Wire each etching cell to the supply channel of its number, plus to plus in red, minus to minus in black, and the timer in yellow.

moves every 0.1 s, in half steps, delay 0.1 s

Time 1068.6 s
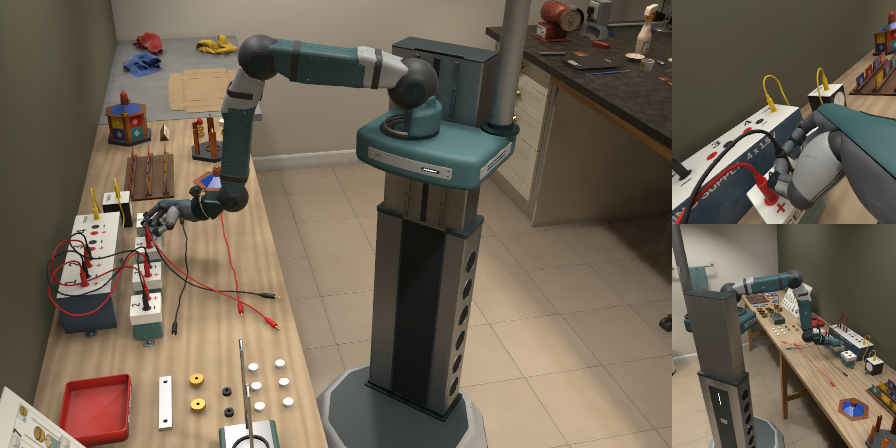C530 R386717604432547444437500577001t518535606i519557607m506545563e462609611

Rt503523485i505479483
R501506498
R501510498
R503512500
R503514500
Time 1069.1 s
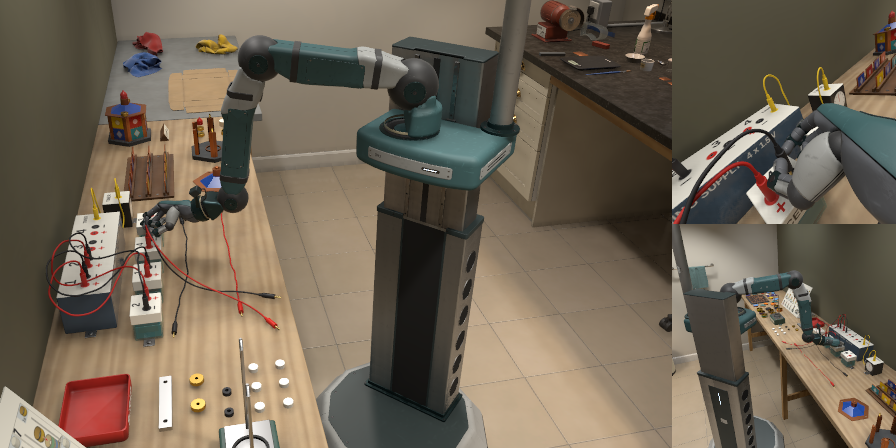C530 R386717603432547444436500577001t518535606i519557607m506545563e462610611

R504516498500500500500
R507518498
R507524498
R505526496
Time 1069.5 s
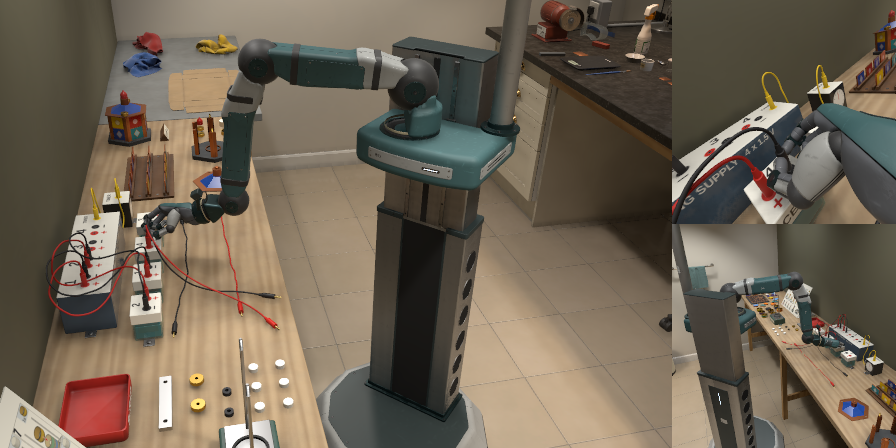C530 R387719603431546444436499577000t520536606i519557608m506545563e461612611

R506526495500500497500t500520488
R505522496t501520486i505479484
R510522497
R511524498
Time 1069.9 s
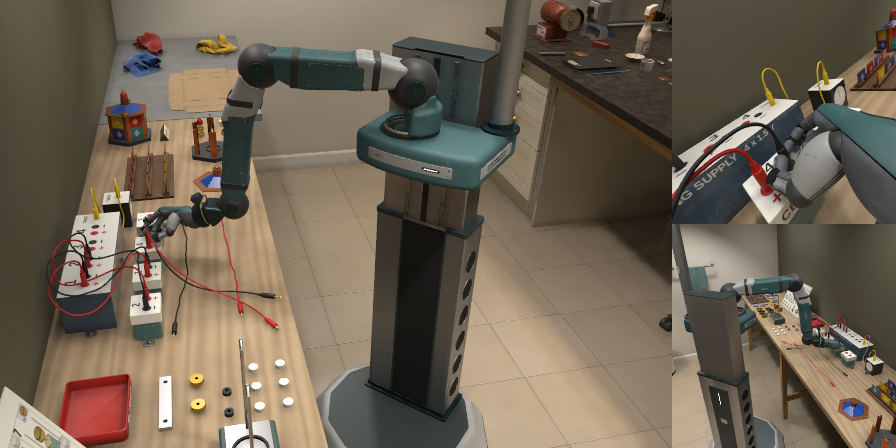C530 R386721603431546444436499577000t520537604i519558607m506545563e461614611

R512524501
R512526504
R509526504
R505524504t499515492i503483489
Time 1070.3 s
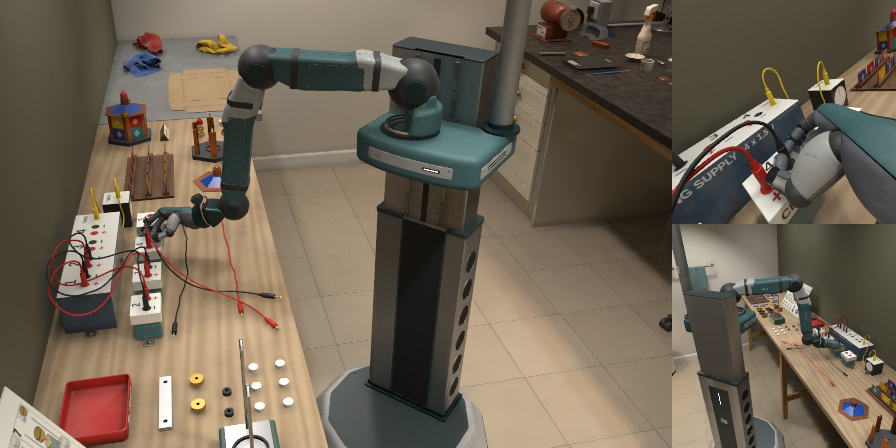C530 R386721603431546444436498577000t522538603i519558608m506545563e461615611

R505512504t499505498i501494497
R503498502t499499500i499501500
R502492501t499497502i499503500
R503488502t499496501i499505500
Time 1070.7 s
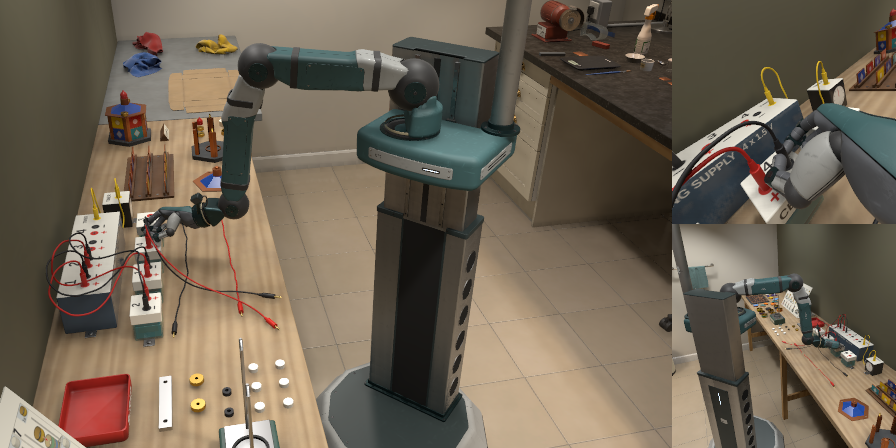C530 R387721603432548444436499577002t522536604i518559608m506545563e461613611

R514478511499502502500t497494500i499506499m500499505
R529468522500504500500t496493501m500498507
R546456525504504495500t497497501i500502500m500498507
R559444522508502489500m500500506
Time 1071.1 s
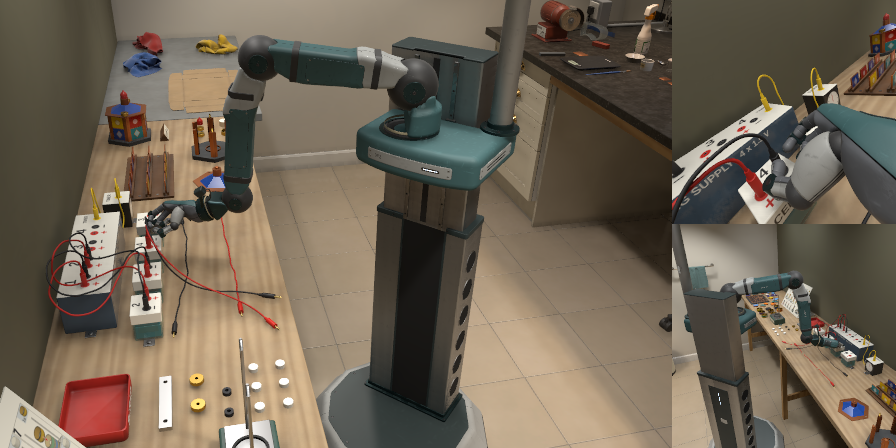C530 R391716607431548446438500578011t519529606i518565607m506544568e463605614

R569434515513498482500m500500504
R571434509516494479500m500500503
R548458503511496486500
R518484499
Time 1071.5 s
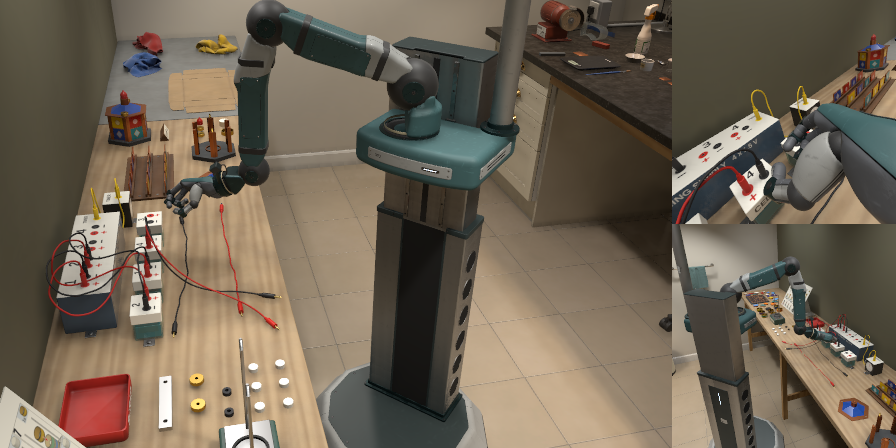C530 R405703610438560450436500577010t518529606i518565608m506543573e469586615

hold
hold
hold
hold
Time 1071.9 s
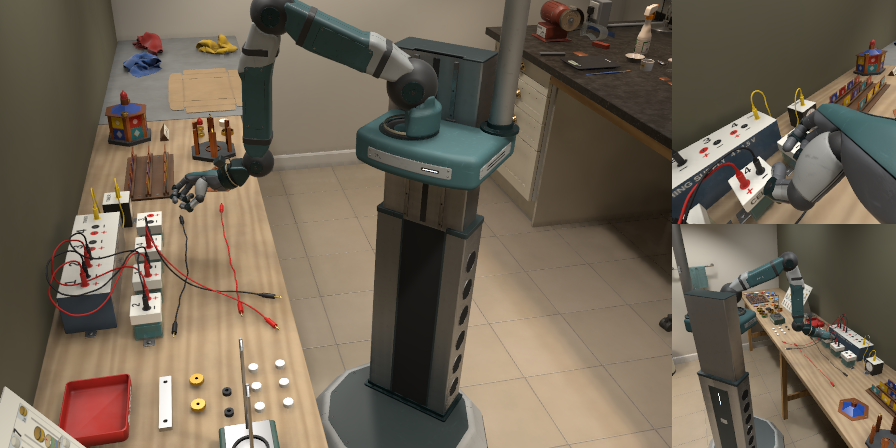C530 R406703610439561450436500577010t518529606i518565608m506543574e470585615

hold
hold
hold
hold
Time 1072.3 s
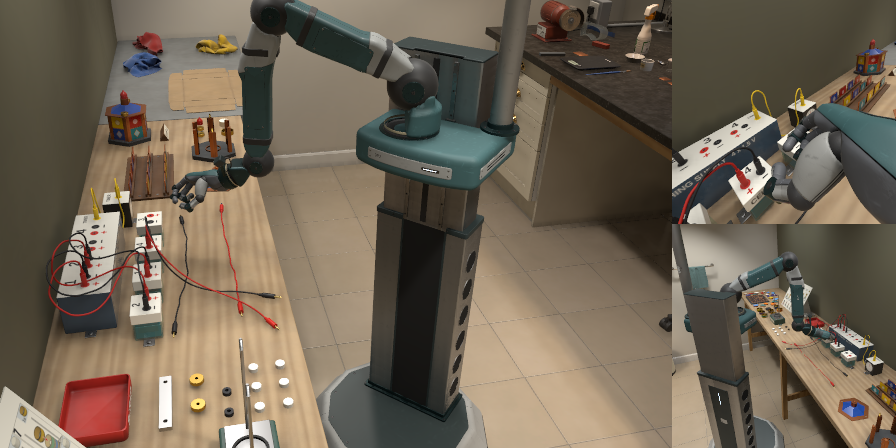C530 R406702610439561450436500577010t518529606i518565608m506543574e470585615

R514504488512490497500
R529506475525482494500
R537508471529476492500
R537508471529476492500
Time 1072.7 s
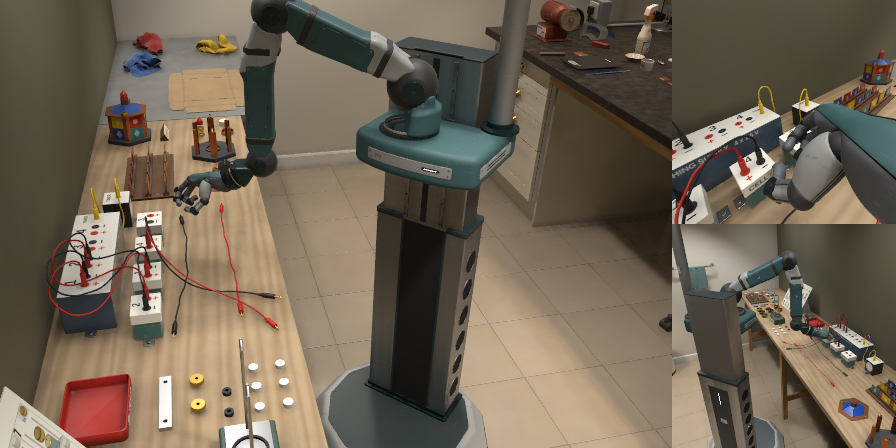C530 R411704606447570453428492569010t518529606i518565608m506543574e470584613

R537510471529476492500
R536508469528474493500
R534508468528474493500
R536508469528474493500
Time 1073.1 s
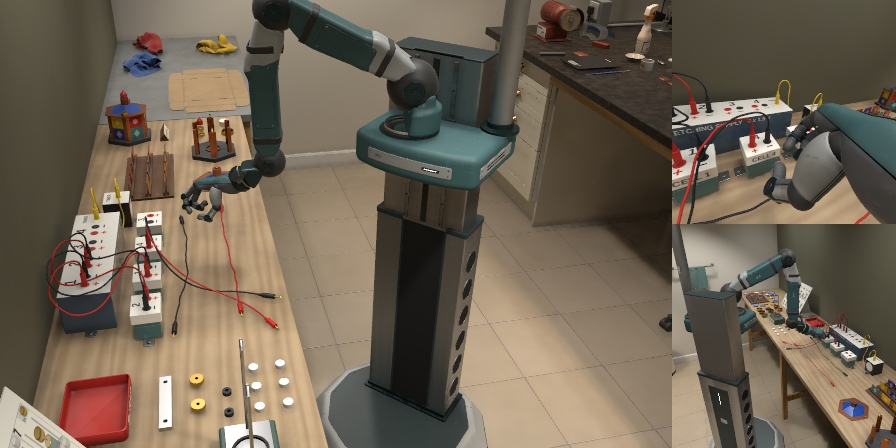C530 R419706601459582460416483552010t518529606i518565608m506543574e471582610

R536510469528474493500
R536510469526474495500
R533508470526474495500
R533508470526472495500
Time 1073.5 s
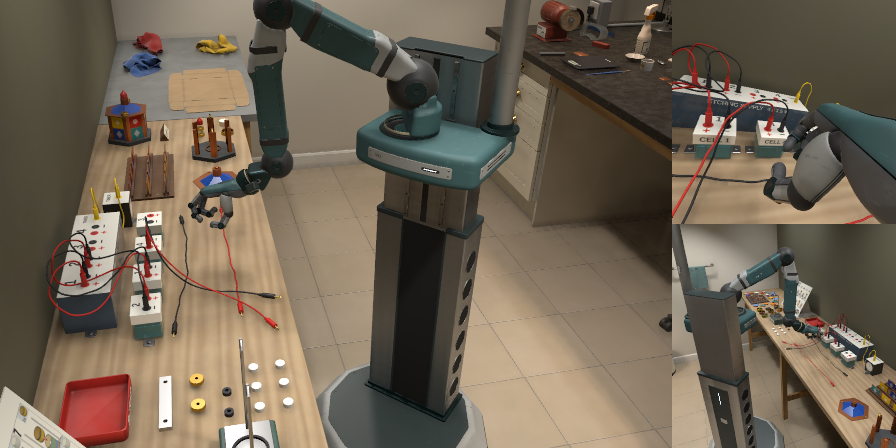C530 R427708595469590471407478531010t518529606i518565608m506543574e472580605

R533508470525472497500
R535508471524472495500
R533508470524472495500
R533510470525470497500
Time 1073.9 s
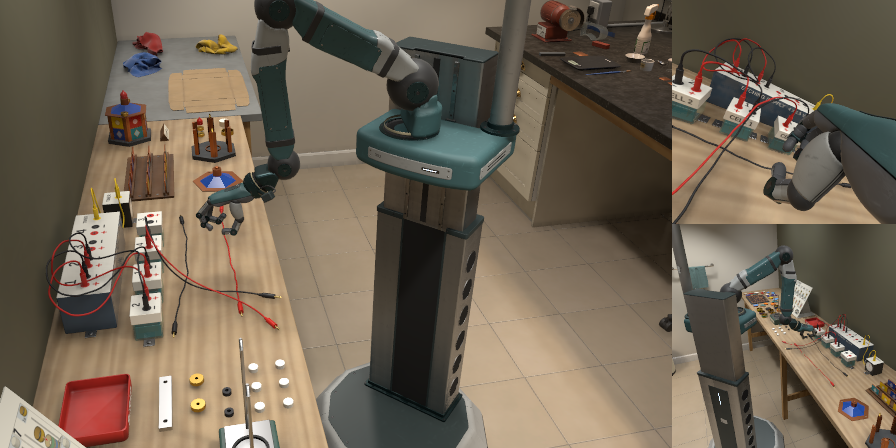C530 R435710590477596482403477507010t518529606i518565608m506543574e474579601

R535510471524470498500
R533512473522470497500
R535514471522470497500
R532516471521470499500
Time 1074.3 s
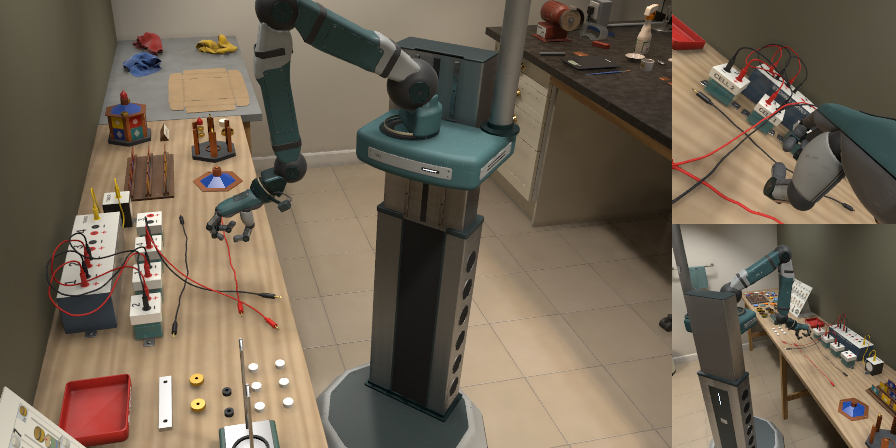C530 R442713585481598495404480482010t518529606i518565608m506543574e474579595

R532518471523470500500
R533522473523468500500
R533526473521468499500
R533528473520470500500
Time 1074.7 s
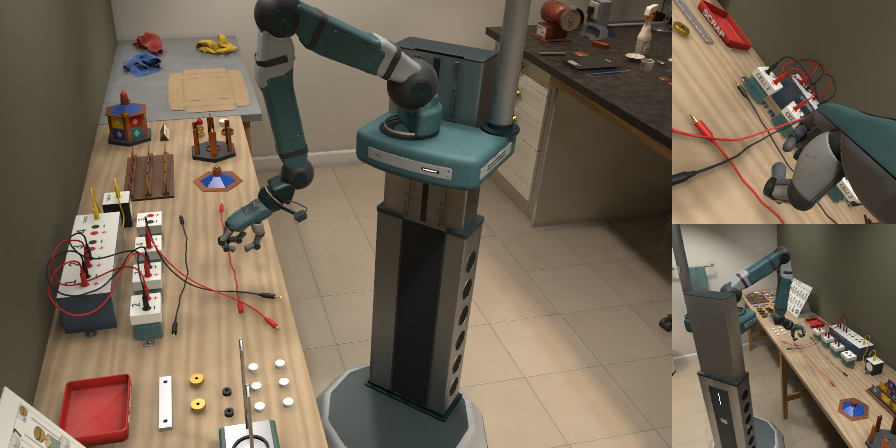C530 R449718580480598507411485458010t518529606i518565608m506543574e474582589

R533532473520468500500
R533538473520468500500
R533542473519468502500
R532544474519468502500
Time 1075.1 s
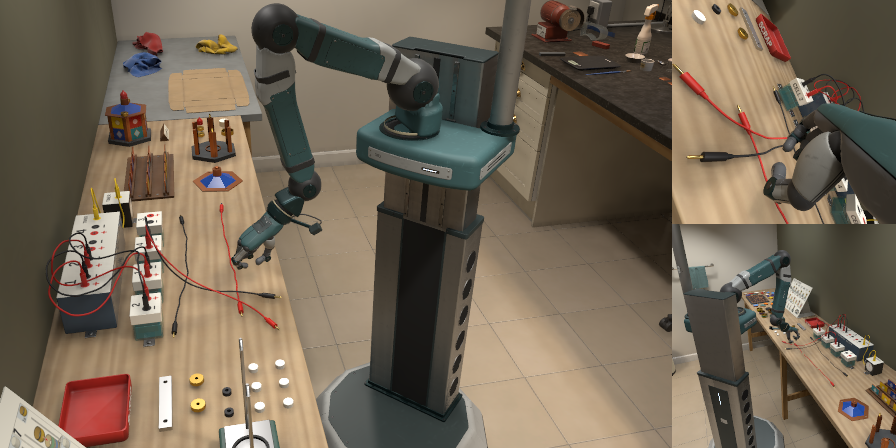C530 R456725575477596517423492437010t518529606i518565608m506543574e473589582

R532544474519468502500
R531540476518470503500
R520524483512480501500
hold
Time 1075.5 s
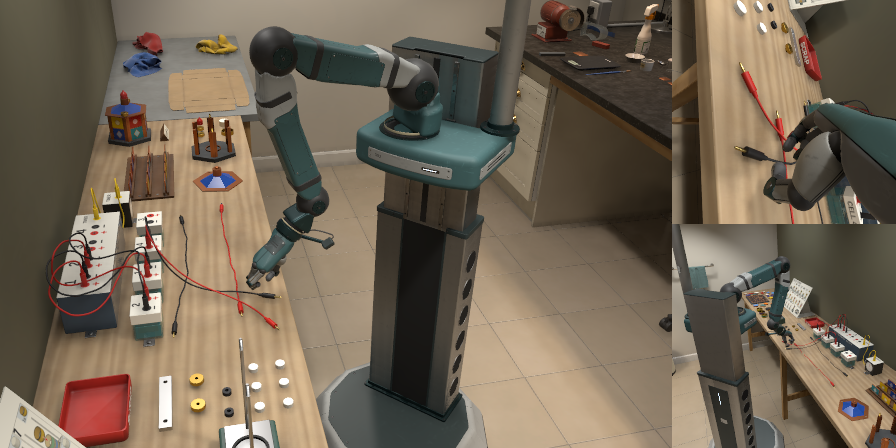C530 R461733571471593523438500422010t518529606i518565608m506543574e473597575

hold
R500500500
R501504498502498501500t499498500i499502500
R502516497505490506500
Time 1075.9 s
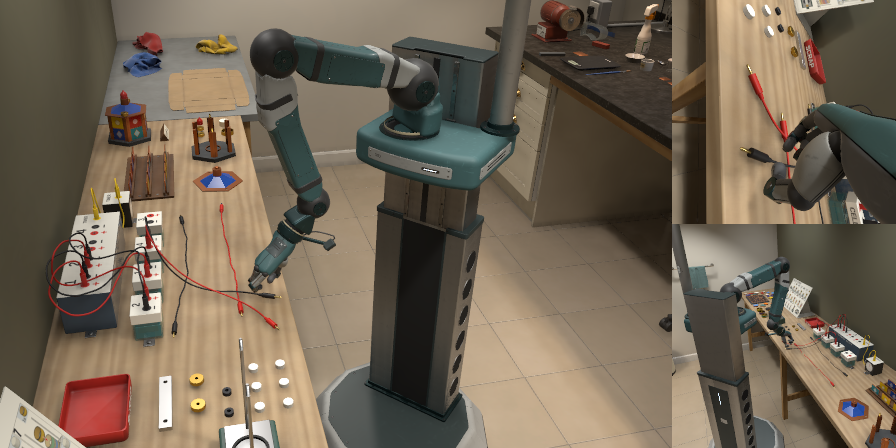C530 R461733571471593523439500421010t518529606i518565608m506543574e473597575

R505528496509484512500
R504532495506486512500t500499500i500501500
R502530497506490509500
R501526498504494505500
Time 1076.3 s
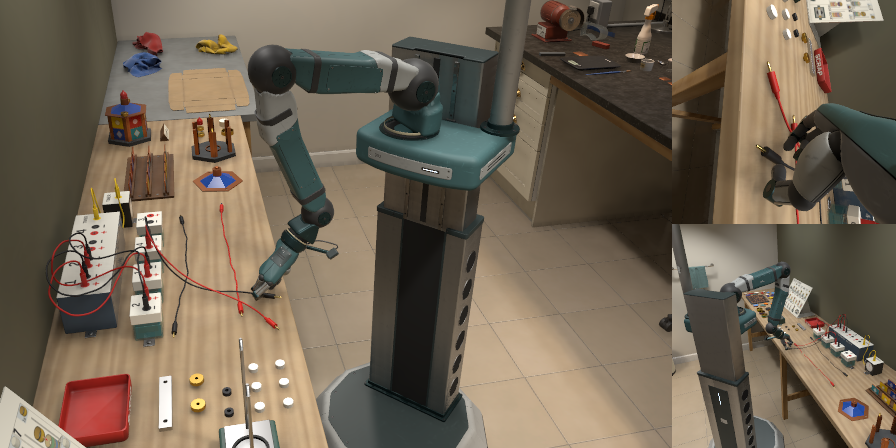C530 R462739570462589524447500415013t517527606i517567608m506543574e471606572

R500520500
R500512500
Rt500505501i500496501
hold
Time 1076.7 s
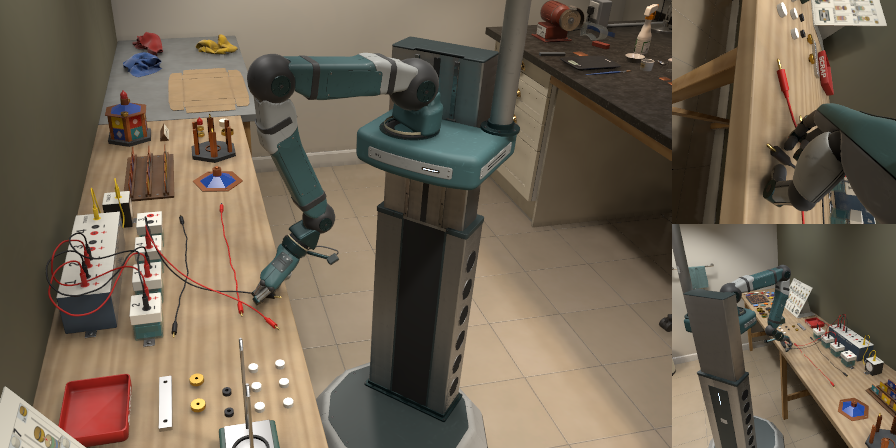C530 R462741570460589524447499415012t517528606i517566607m506543574e471608572

hold
R503508502i500496501
Ri500496501
Rt502501500
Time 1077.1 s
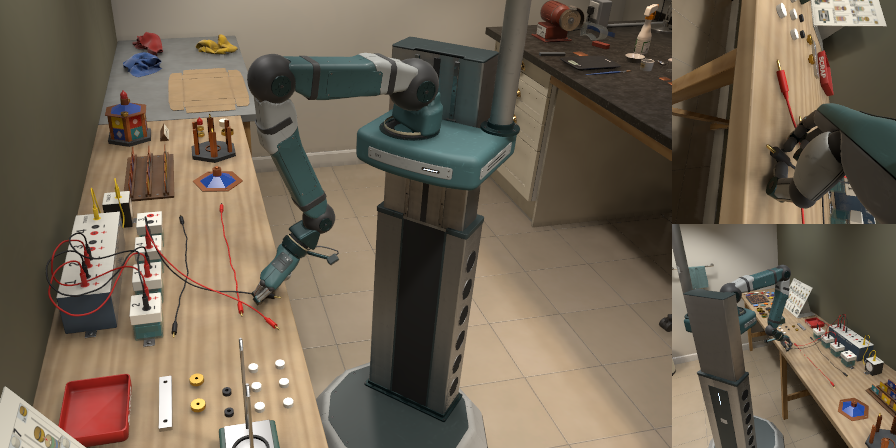C530 R462741570460589524447499415007t516532606i518563607m506543574e471608572

Rt501497500i500496501
Ri500496501
Rt501497500
Rt501503499i500498499
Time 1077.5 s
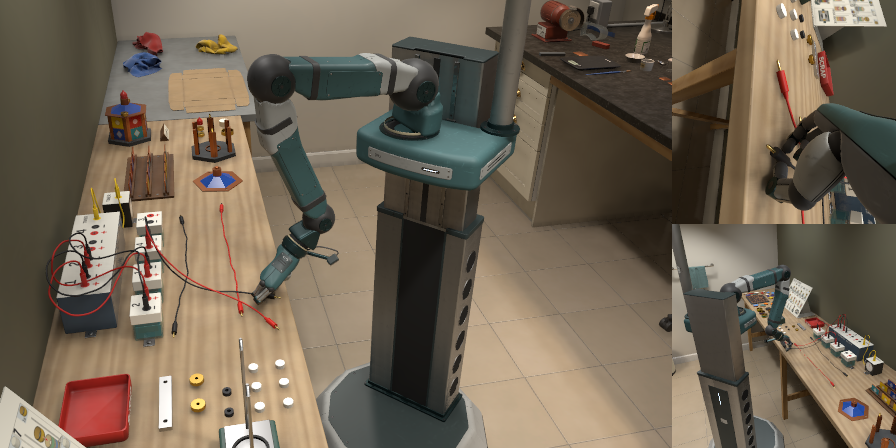C530 R462741569460589524447499415007t517530606i518561607m506543574e471608572

Rt502513495i502490495m500500498
Rt503521490i503483490m500500497
Rt504521489i504482490m500500497
Rt503520489i504482490m500500497
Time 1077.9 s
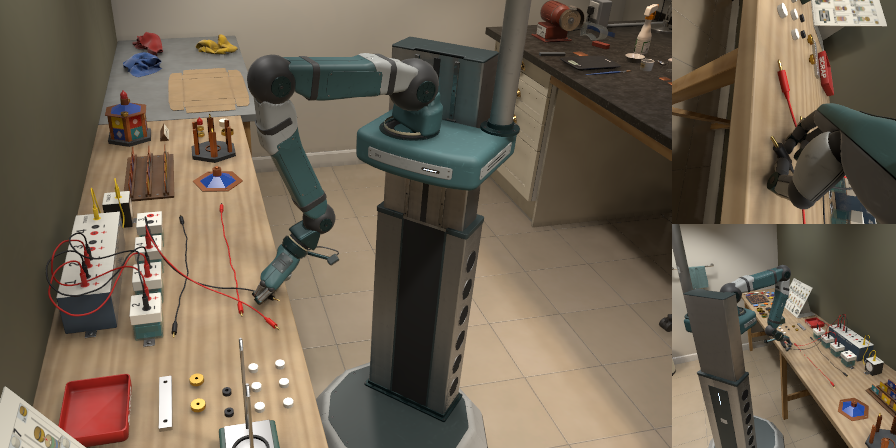C530 R462741570460589524447499415000t518537603i520558605m506543571e471608572

Ri503481489m500500497
Rt503517491m500500497
Rm500500497
R498506503501502498500t503515491i504482489m500500497
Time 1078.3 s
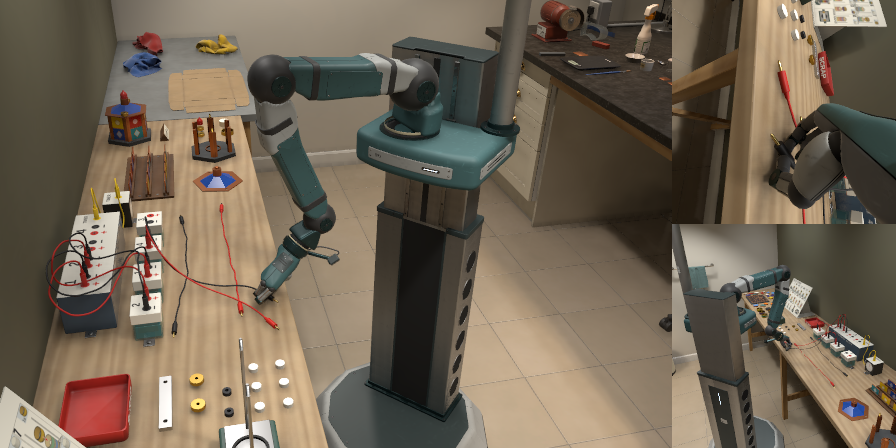C530 R462741570460589524448499415000t518538604i519558606m507543567e471609571

R498506503494510491500t502512494i503485492m500500497
R496504502488522483500t501508496i502488494m500500497
R496504502486528479500t501505498i502491496
R493504502484530478500t500504498i501493497m500501498
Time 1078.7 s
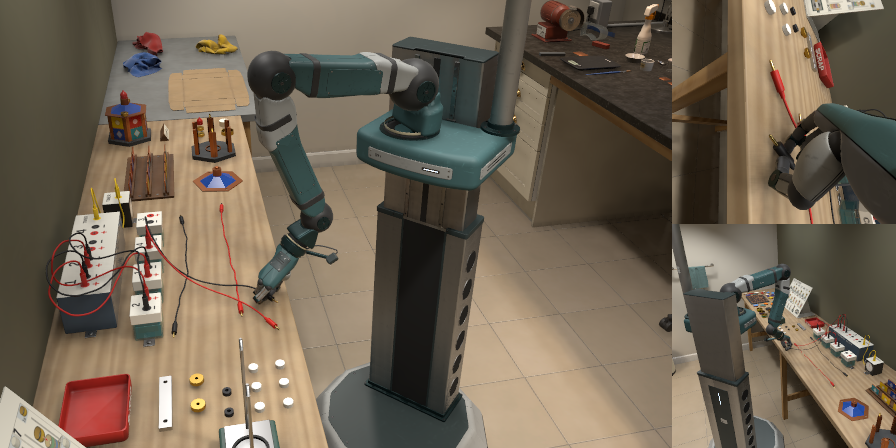C530 R462741569472594521437499422000t518536604i519557606m507543564e471606573

R493502502485532481500t500504499i501495498
R495502504482532484500m500502499
R496502502482532484500t501504499i501496499
R496502502482532484500
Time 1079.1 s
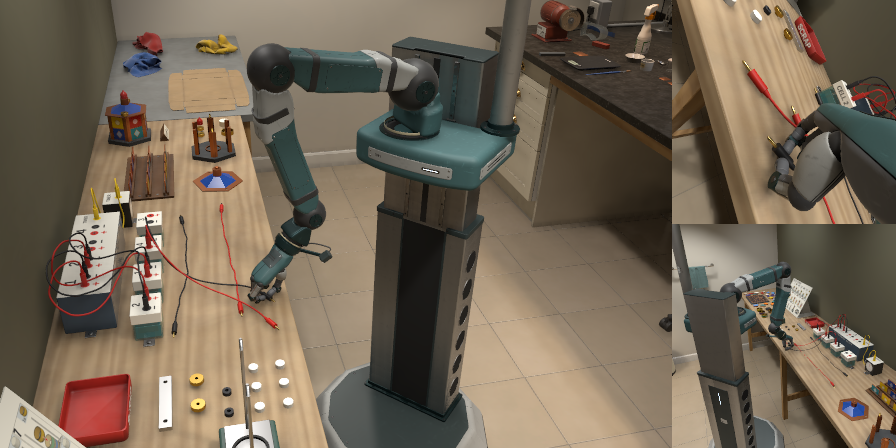C530 R462742569488598513421499438001t517535605i519557606m507545562e471603575

R496502502481534485500t500503499i500497499
R496504502478534489500
R496502502480534490500
R496502502480532490500
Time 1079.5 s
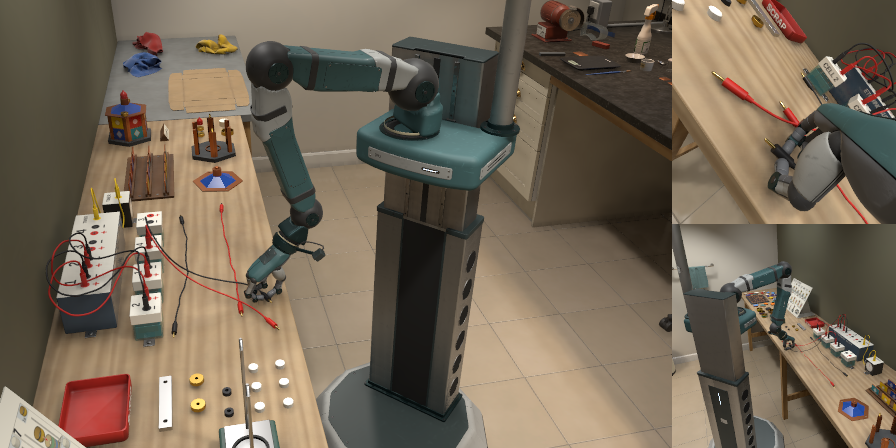C530 R462742569499600500409499459001t517535605i519557606m507545562e470603576

R497502500479532491500
R497502500476532495500t501504499i501496499
R497504500476532495500t501505499i501495499
R499504502476532495500
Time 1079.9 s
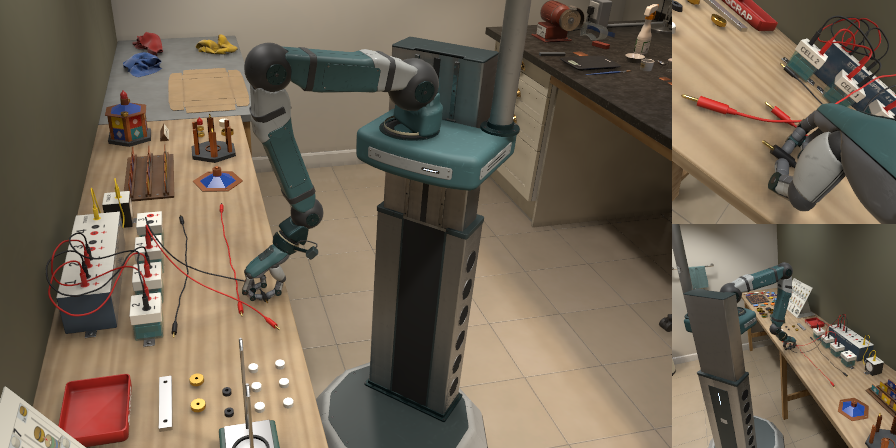C530 R462742568502599484402499481001t517535605i519557607m507545562e469605578

R499504502475532496500
R496504502474532498500
R496504502474530501500
R499506502474528501500
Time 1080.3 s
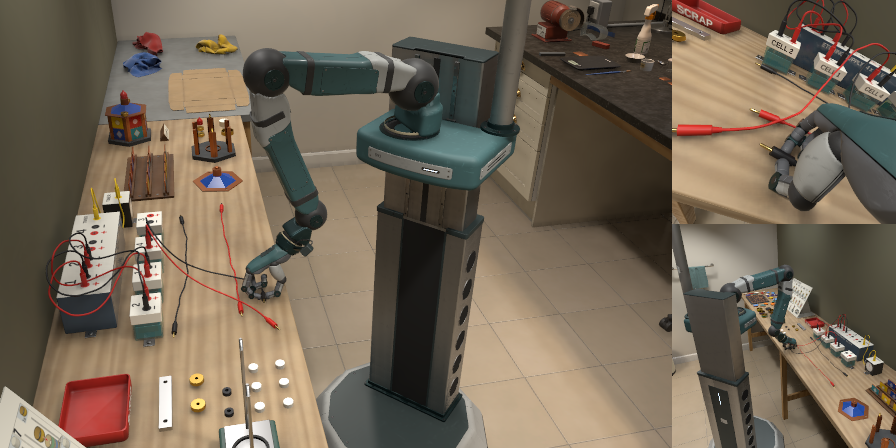C530 R461742568498594467400500503001t517535605i519557607m507545562e468609579

R500506500482520501500
hold
R498504499
hold
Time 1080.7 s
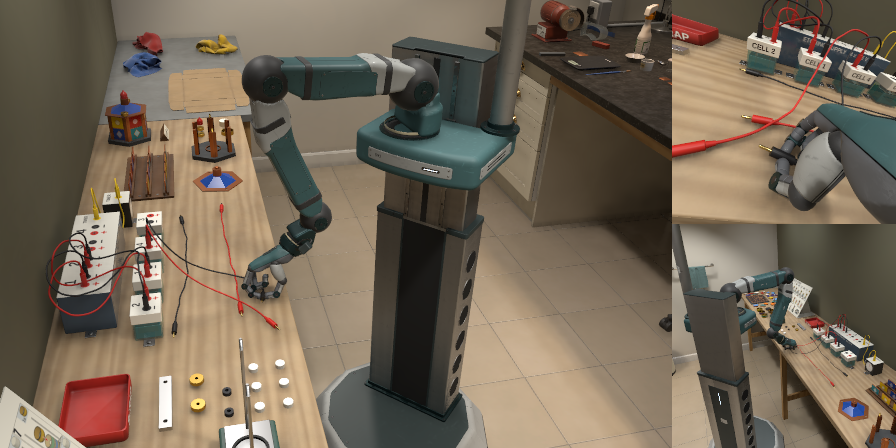C530 R461742568495591460401500512001t517535605i519557607m507545562e467611579

Rt502505499i501494497
R498492499t502512495i502488492m500499502
R497478500t504520489i504482486
R489454512505500504500t504521487i504481486m500500501
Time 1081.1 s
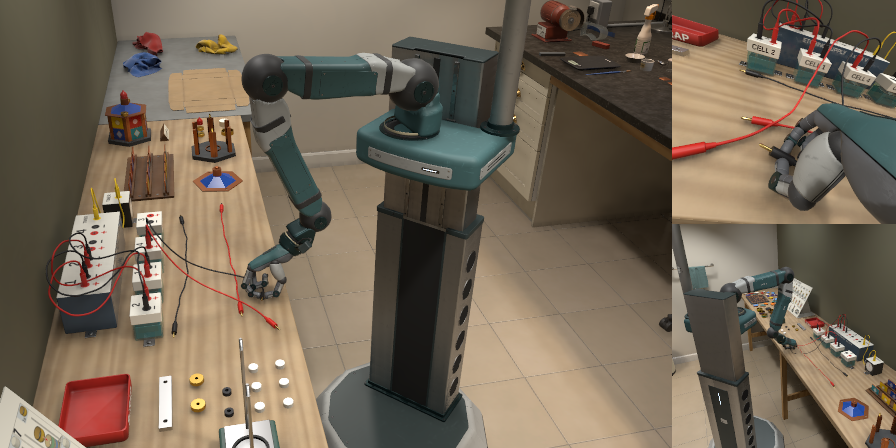C530 R461740568495591460401500512000t517536605i520556606m507545564e468609579

R477432527510498507500t504518490i502484489m500501499
R464420541514498508500t503513494i502487493m500500497
R458416546517496510500t502509496i502490495m500500498
R454414548520496510500
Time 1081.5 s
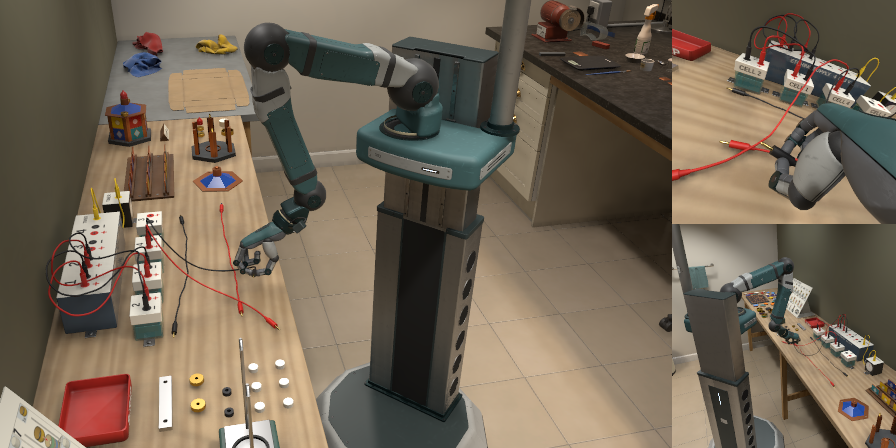C530 R454724575490594468401493510000t517536606i519556607m507545562e470591588

R453414549520496510500t502510495
R451412551520494510500
R451412551521494509500
R453414552521494509500
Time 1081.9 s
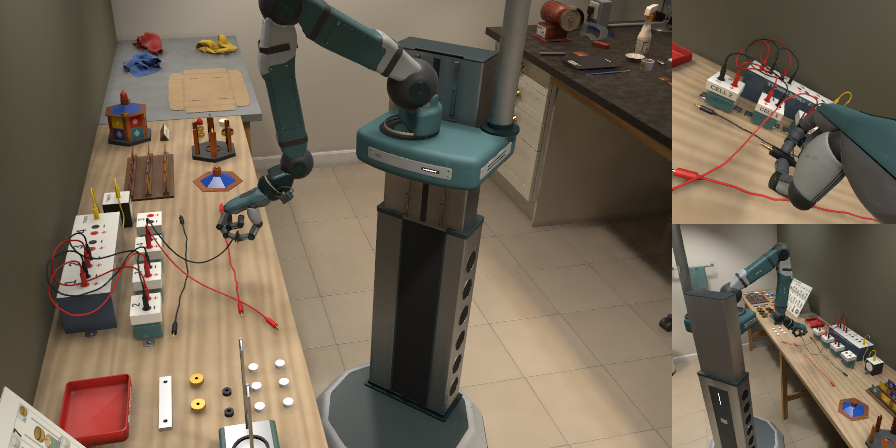C530 R443706586484597481401485504000t517536606i519556607m507545562e479571598

R450416553521494509500
R446420555522494507500
R439426557524492508500
R432436559524492508500
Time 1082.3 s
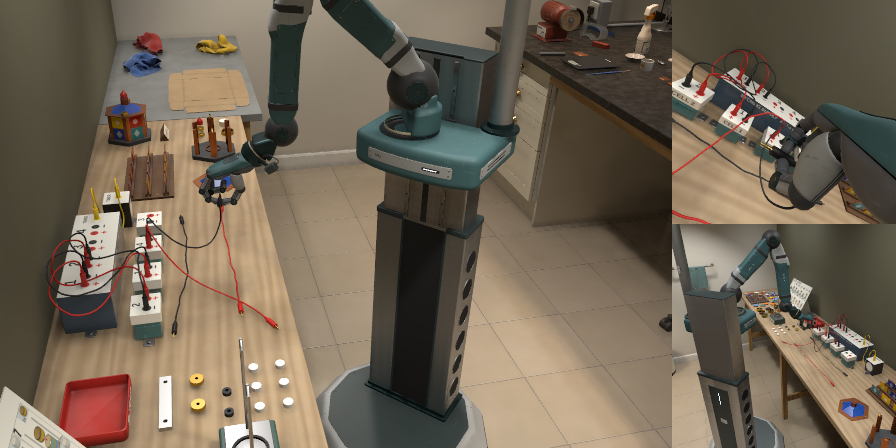C530 R432689598479598496402479496000t517536606i519556607m507545562e491558606

R427444560522494507500t503513494i502488493m500500501
R420454562524494505500t503515492i502486491
R416466562522494504500t503517490i503484489
R411478561522494504500t504520488i504482488
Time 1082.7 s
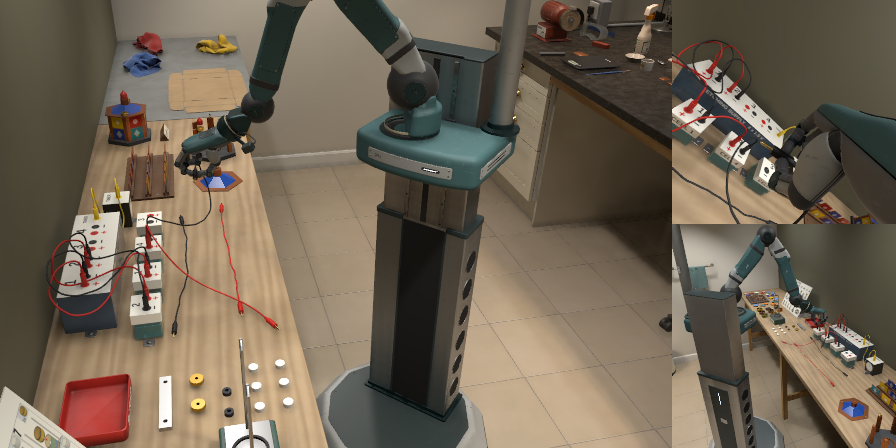C530 R415679611475596512404477488000t517536606i520556607m507545563e494555611

R408486561522494504500t504522487i504481486
R407490563522494504500t504522486i504480485
R408492561522494504500
R408492561520494503500
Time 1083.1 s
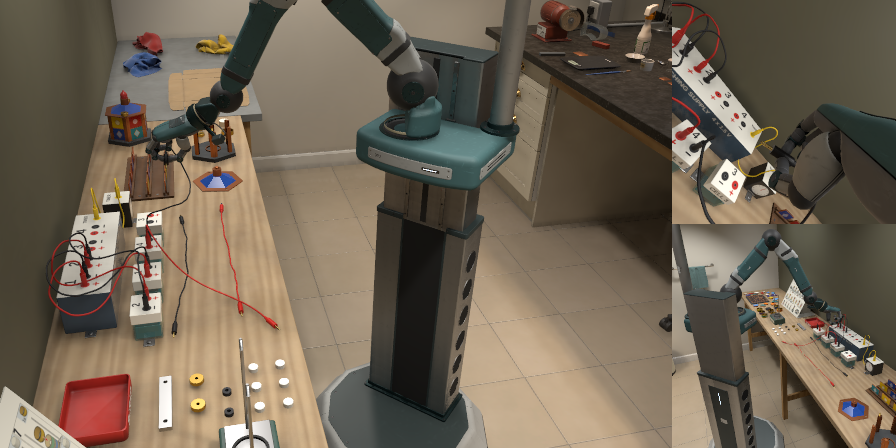C530 R395676624472593525405477479000t517536606i519556607m507545563e488561615

R410492560520492503500
R408494558522492504500
R406496554522490504500
R406504531523486503500
